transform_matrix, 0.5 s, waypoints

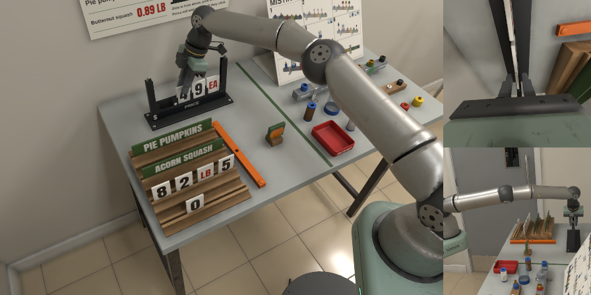R 651 -424 104, 27 22 -94, -62 78 0, 21. Camera 416 369 807, 8 -63 -77, -98 -17 4
matrix: -0.733 -0.623 0.272 0.651 -0.584 0.782 0.219 -0.424 -0.350 0.002 -0.937 0.104; gripper: 0.021

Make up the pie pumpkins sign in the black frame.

matrix: -0.733 -0.623 0.272 0.640 -0.584 0.782 0.219 -0.411 -0.349 0.002 -0.937 0.153
